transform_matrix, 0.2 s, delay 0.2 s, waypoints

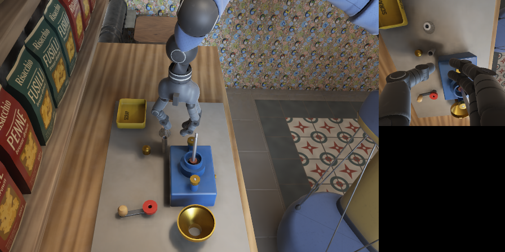R 808 -265 162, 1 0 -100, -86 51 -1, 29, tips 0 -27 177, 15 25 178, -15 25 178. Camera 1049 344 843, -29 -63 -72, -93 36 7
matrix: -0.505 -0.863 0.012 0.808 -0.863 0.505 0.004 -0.265 -0.009 -0.008 -1.000 0.162; gripper: 0.029; thumb: 0.000 -0.027 0.177; index: 0.015 0.025 0.178; middle: -0.015 0.025 0.178

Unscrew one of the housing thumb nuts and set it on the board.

matrix: -0.905 -0.426 0.002 0.778 -0.426 0.905 0.004 -0.232 -0.003 0.003 -1.000 0.152
